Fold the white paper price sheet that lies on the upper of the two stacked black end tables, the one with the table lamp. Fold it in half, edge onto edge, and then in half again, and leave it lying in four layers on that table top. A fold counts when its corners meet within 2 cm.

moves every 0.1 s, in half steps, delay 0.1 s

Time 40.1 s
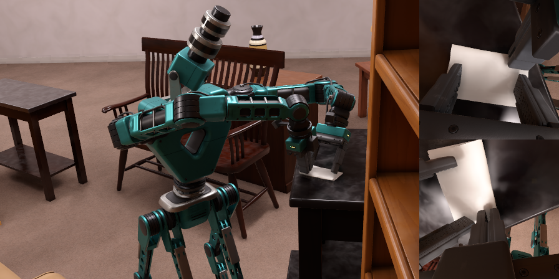C523 R558680594514598517439522424004e477621582 L569680594462579453422500563070e592651692

L500504500502500500500
hold
hold
hold
R500486498501500498505
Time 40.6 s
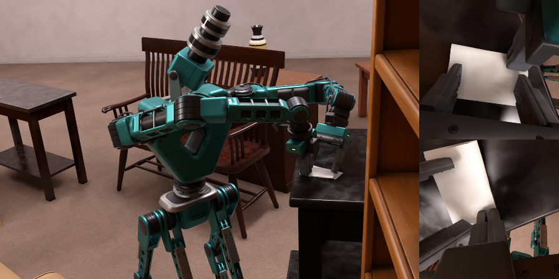C523 R558681594513598517439521424004e477622582 L569680594462580453422500563070e592651692

R497466497505500495519 L502500500
R490458501509500494500 L502476501500500500500
R481462505509500494540 L505452505497500503508
R470466514509500494532 L512448515
R462468522511500493540 L521456526497500503515
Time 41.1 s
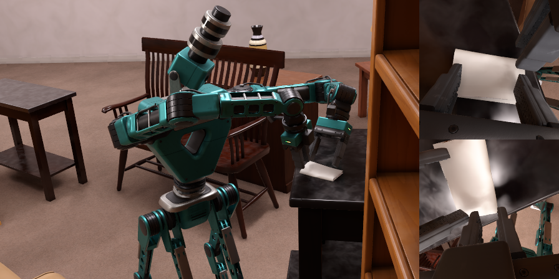C523 R554672595519595523440530426032e470617577 L571672596461579452422500563073e592650692

R455466526510500491538e443466471 L530464536495500503500
R449466527510500491540e440466474 L536468546495500503512
R450468529511500493538e442474475 L540472552497500503500
R455472526509500494535e450482480 L539476550497500503500
R464478519507500496500e459486486 L533482541497500503500
